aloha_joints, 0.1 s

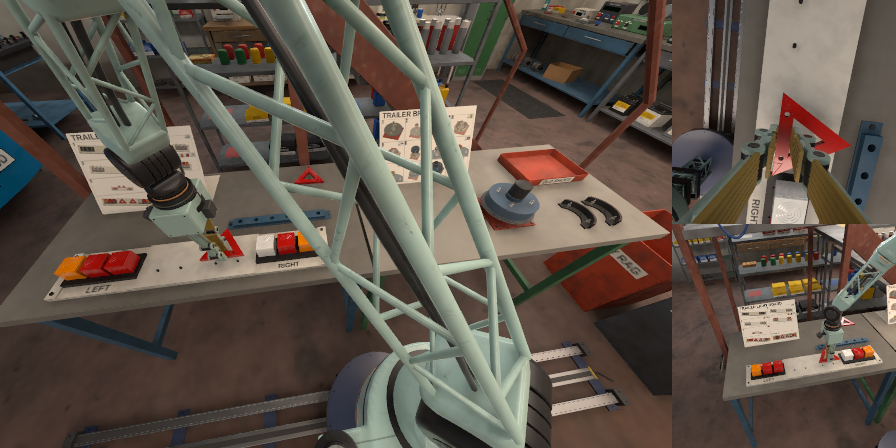R joints -49 33 116 -2 32 -39, 481 499 84, 1 -2 -100, 100 -1 1, 20. Torso joints 111. Base. Camera 56 199 675, 63 -10 -77, -15 -99 0
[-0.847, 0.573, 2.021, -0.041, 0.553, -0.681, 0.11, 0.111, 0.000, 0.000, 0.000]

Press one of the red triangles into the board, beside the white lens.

[-0.840, 0.601, 2.037, -0.005, 0.501, -0.718, 0.06, 0.111, 0.000, 0.000, 0.000]
